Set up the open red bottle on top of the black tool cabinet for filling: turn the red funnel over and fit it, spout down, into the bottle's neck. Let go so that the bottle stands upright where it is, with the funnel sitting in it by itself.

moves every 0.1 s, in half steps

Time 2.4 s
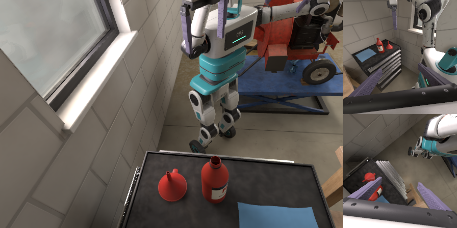C546 R519574404500600500583500556128e533542469 L607577471431556454440492580128e684602528

hold
R493504492498500499500
R484508475490502495491
R468518453483502491500e490498495
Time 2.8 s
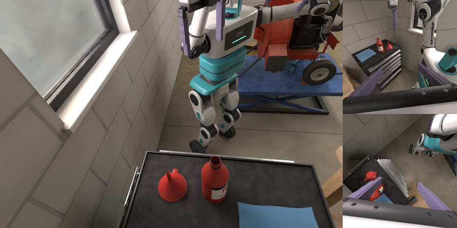C546 R516575401503600495583500556128e532542469 L607577471431556454440491580128e684602528

R451530433475502486479e485498490
R445538420472504483500e485500484
R443544419470504482473e495504474
R443548421468504484500e503508466
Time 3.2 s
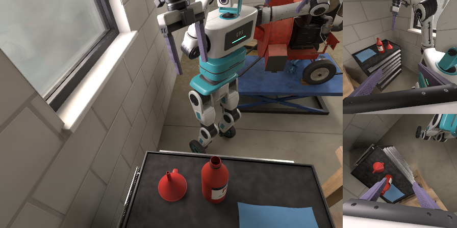C546 R504584384515596475584501554093e529542464 L606577471431556454440492580128e684602528

R446550422469504486487e503512460
R446554424471504486500e500516452
R447558426470504484490e496520445
R448560430470504484500e483516451
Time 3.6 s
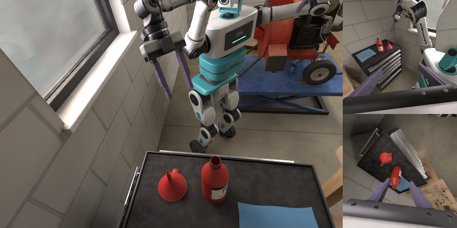C546 R493596368525585454586502551070e529545454 L607577471431556454440491580128e684603528

R449562432471504486496
R452566435471504486500
R454570436470504484500e450514458
R457572440468506484500e445518456
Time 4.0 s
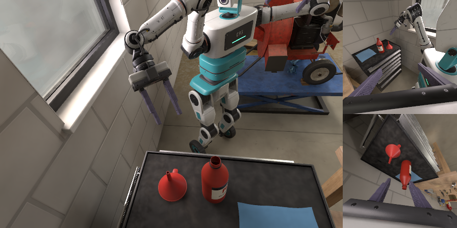C546 R482611353533570436588502548066e518548445 L606576471431556454440492580128e684602528

R460576441468506484500
R466576447468504482500e425530457
R469578451468504482500e425542449
R474580455468504482500e416548456
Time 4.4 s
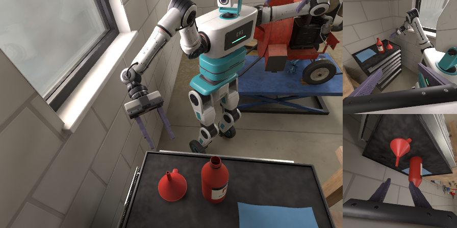C546 R474628342538548421590502545066e502555435 L607576471431556454440492580128e684602528

R480578462468504482500
R488570472470504484500
R494558481473504485500
R499540488480504489500
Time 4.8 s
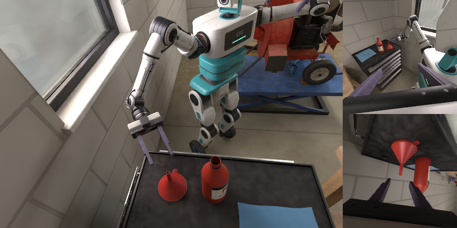C546 R472643337540526412591500542066e484567428 L606577471431556454440491580128e684603528

R500526494488502493500
R501512498493500496500
R500504500
hold
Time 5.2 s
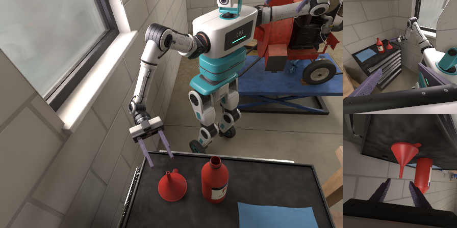C546 R471645336540521411591500541066e479572427 L606577471431556454440491580128e684602528

hold
R502502499
R506514492
R509530481
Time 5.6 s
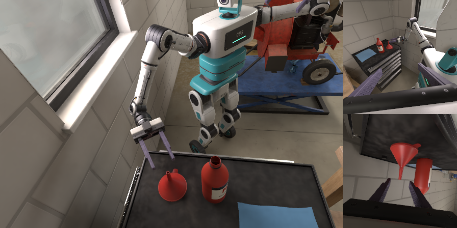C546 R473647335540521411591500541066e478572426 L607577471431556454440492580128e684602528

R516544468
R519552459500500500482
R519544459
R517532464500500500478
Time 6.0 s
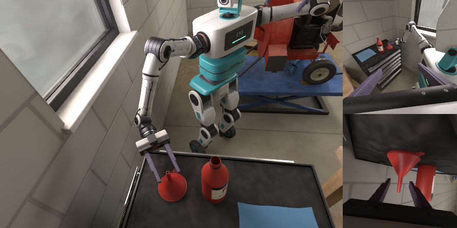C546 R477657326541520411591500542066e476581422 L606577471431556454440492580128e684602528

R512518476
R506510486
R504504493
R501502498
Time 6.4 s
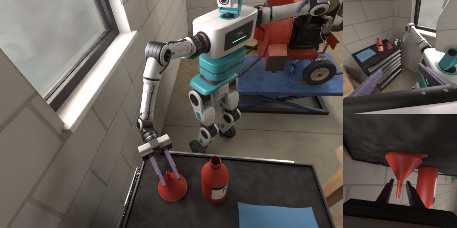C546 R478659323541520411591500542044e475584421 L607577471431556454440492580128e684602528

hold
R498500501500502500460
R500500500500502500460
R500500500500500500478
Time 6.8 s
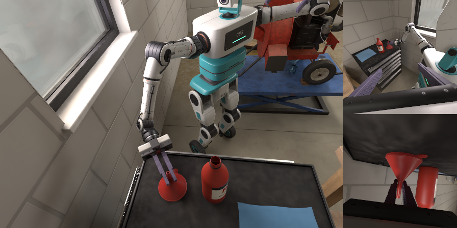C546 R478659323540520411591500541017e475584421 L607577471431556454440491580128e684602528

hold
R500500500
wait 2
R500484500
R500464500499500502500
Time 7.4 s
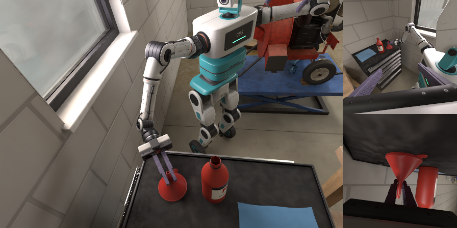C546 R478658323540520411591500541017e476583421 L606577471431556454440491580128e684602528

R504432501493496512500
R506410500485490525500
R510408499473484541500
R514418498462480555500
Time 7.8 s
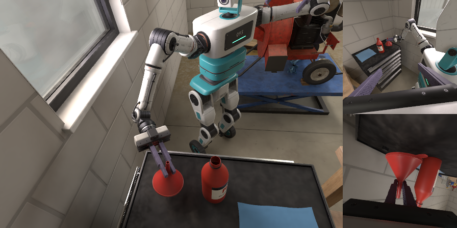C546 R479640323543518411586522546017e482573424 L607577471431556454440491580128e684602528

R515430495457480560500
R515436495455482561500
R518440497455482559500
R520444498455484559500
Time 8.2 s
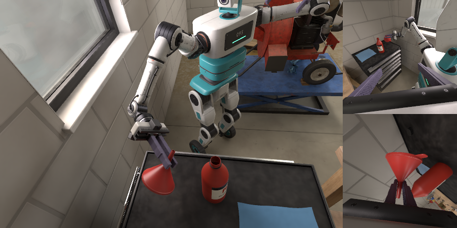C546 R483626323549511413557571541017e488570424 L607577471431556454440491580128e684602528

R524448497453486560500e517490501
R528450496450486558500
R528454496450488558500
R530458495450490558500
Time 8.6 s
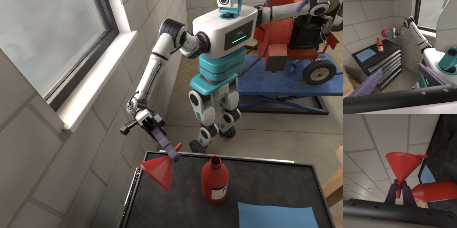C546 R488615322554503416514598513017e492568423 L606577471431556454440492580128e684602528

R534460494448492557500
R534464496447492555500
R536468496445494556500
R538472493445496556500
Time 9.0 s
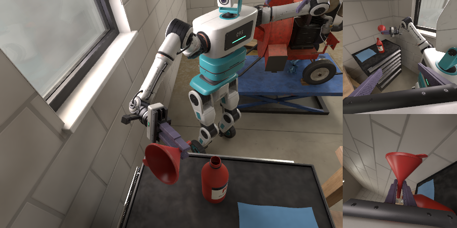C546 R496607321560495420471592473017e498569421 L606577471431556454440492580128e684602528

R540476494445496554500
R540480494444498552500
R540484494442500552500
R540488494442502550500
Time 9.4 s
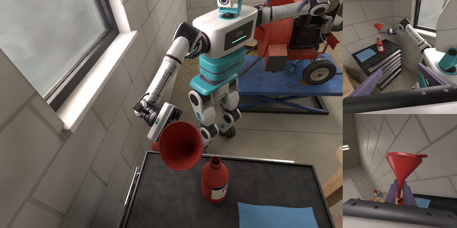C546 R505602319564487424441555441017e505572418 L606577471431556454440492580128e684602528

R542492494441502548500
R544498493445504545500
R546510493460504533500
R548520492475502520500
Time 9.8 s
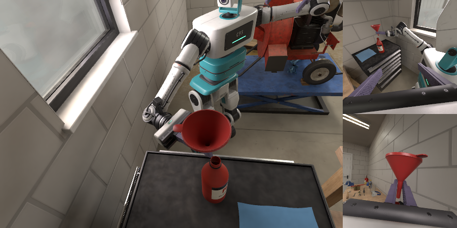C546 R514602318568480429429507430017e512578414 L606577471431556454440492580128e684602528

R532524495488502510500e513512494
R514522498497500503500
R502512499
hold
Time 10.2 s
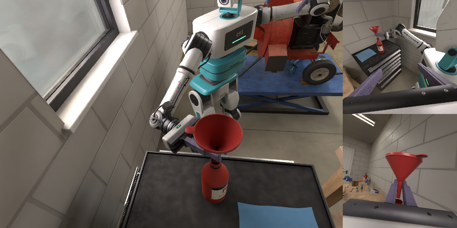C546 R519606317568479430429500430017e513580413 L606577471431556454440491580128e684602528

hold
R500500500
R500504500
R499508498
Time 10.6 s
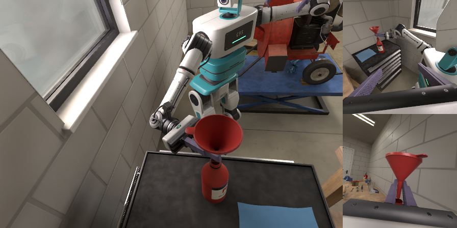C546 R519607317568480430429500430017e513580413 L607577471431556454440492580128e684602528

R499510498
R499512498
R498512499
R498512501
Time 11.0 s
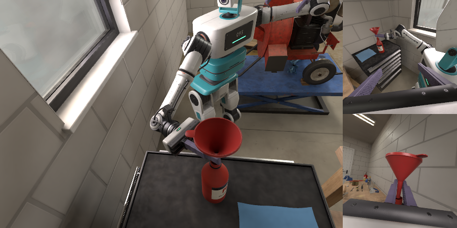C546 R518609317568480430429500430017e513582412 L607577471431556454440491580128e684602528

R500512500
R500510500
R500510500
R500512500
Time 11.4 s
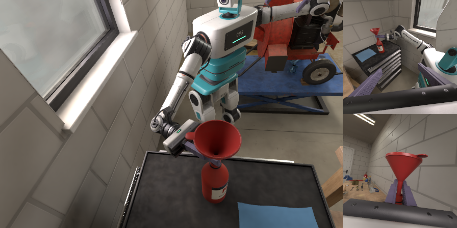C546 R518612317568480430429500430017e513583412 L607577471431556454440491580128e684602528

R500512500
R500510500
hold
R502502501
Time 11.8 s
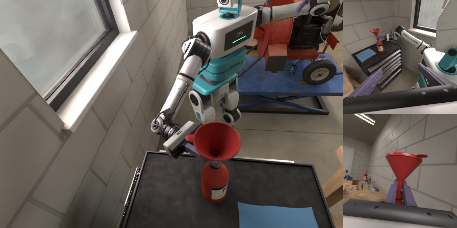C546 R518614317568480430429500430017e512585411 L607577471431556454440491580128e684602528

hold
R500500500
R500500500500500500515
R500500500500500500509
R501502498501500502518
R501502498501500504500
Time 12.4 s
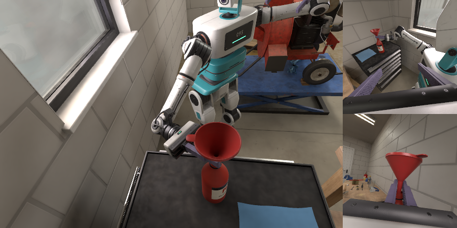C546 R519614317568480430429500430017e513585411 L607577471431556454440491580128e684602528

R502504499504500505523
R502504499506500505500
R501504498506500505509
R501504498506500505500
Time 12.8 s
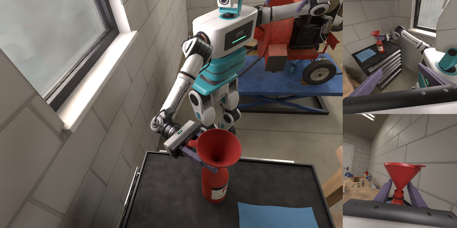C546 R519615316569485429429500430053e514584411 L607577471431556454440491580128e684602528

R501506498506500505510
R502506499506500505500
R502506499506500507512
R502506499506502507500
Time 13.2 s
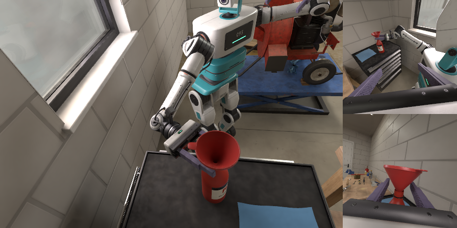C546 R519616316570490429429500430073e515583412 L607577471431556454440491580128e684602528

R500506500506500505517
R500506500506500505500
R498508501504500505516
R495504506503500503500
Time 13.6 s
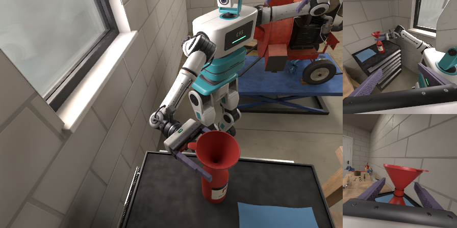C546 R519617316570496428428500430108e516582412 L606577471431556454440491580128e684602528

R489504512502500501510
R476504524502500501500
R465504535504500505510
R457502544507500508500
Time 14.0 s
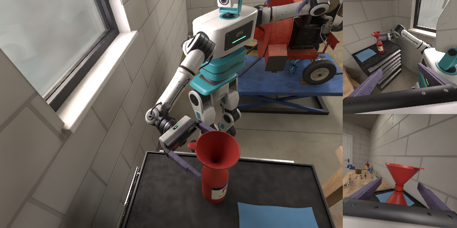C546 R514618321570499428428500430128e516581413 L607577471431556454440491580128e684602528

R452502550512500511500
R449500553514500513500
R450496550515498514500
R451492548512498513500e484474515
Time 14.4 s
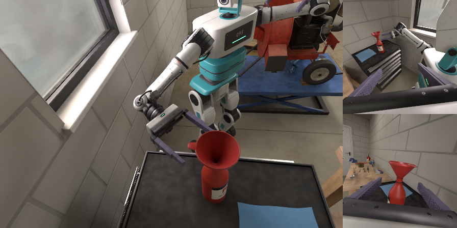C546 R503618332569513429428500430128e515576415 L607577471431556454440491580128e684602528

R457488544511500509500e473462522
R466490535508500506500e473466522
R480492523e479478514
R490496509e490490507
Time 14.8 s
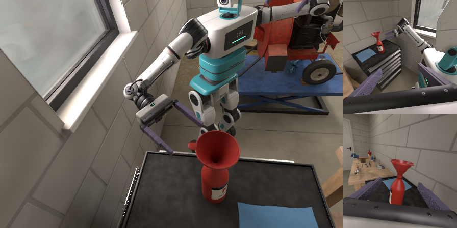C546 R496616340568521430428500430128e510570420 L606577471431556454440492580128e684602528

hold
hold
hold
hold
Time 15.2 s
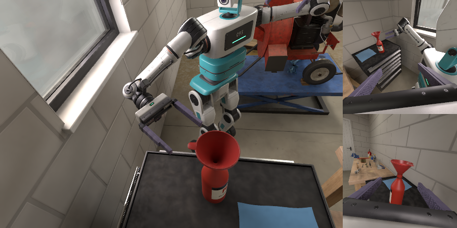C546 R496616340568521430428500430128e509569420 L607577471431556454440491580128e684602528

hold
hold
hold
hold
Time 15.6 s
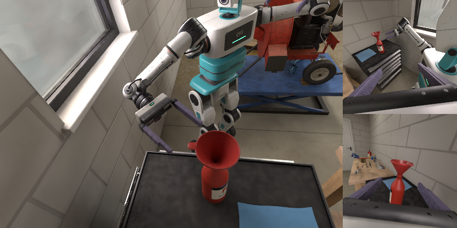C546 R496616340568521430428500430128e509569420 L607577471431556454440491580128e684602528

done
